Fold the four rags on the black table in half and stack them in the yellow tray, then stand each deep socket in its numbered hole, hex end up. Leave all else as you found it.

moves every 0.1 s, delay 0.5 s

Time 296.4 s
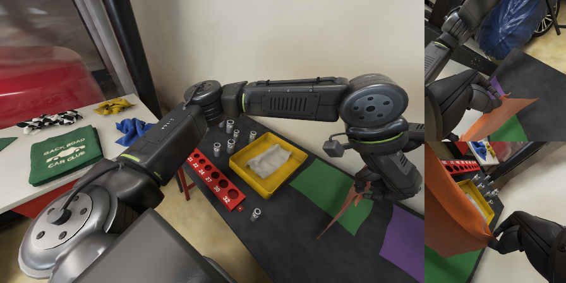C544 R620575319520597517437500578000t512533604i514547605m505537555r491535548l481534544e617541223 L578570284514598511437501577000t512466603i514455604m505462553r491464547l482465543e494545331 E536544

B526530500
B518521500
B509511501
hold
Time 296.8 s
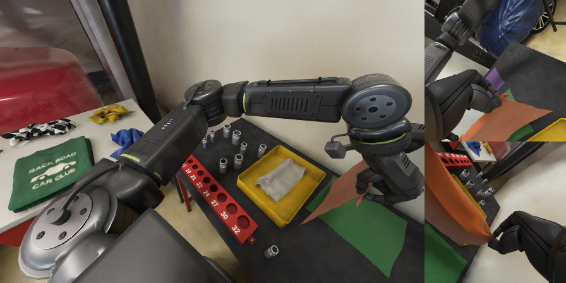C544 R620575318520597517437500578000t512533604i514547605m505537555r491535548l481534544e617540221 L578570284514598511437501577000t512466603i514454604m505462553r491464547l482465543e495544330 E536544

hold
hold
hold
hold
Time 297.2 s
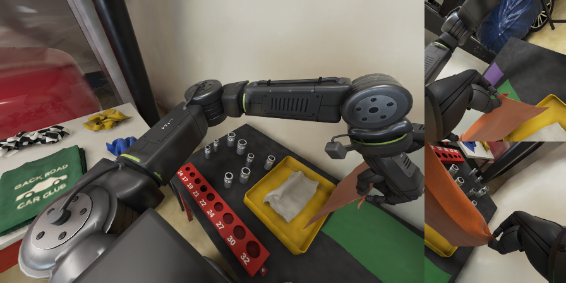C544 R620575317520597516437500578000t512533604i514547605m505537555r491535548l481534544e617540219 L578570283514598510437501578000t512466603i514454604m505462553r491464547l482465543e495544329 E536544

hold
hold
hold
hold
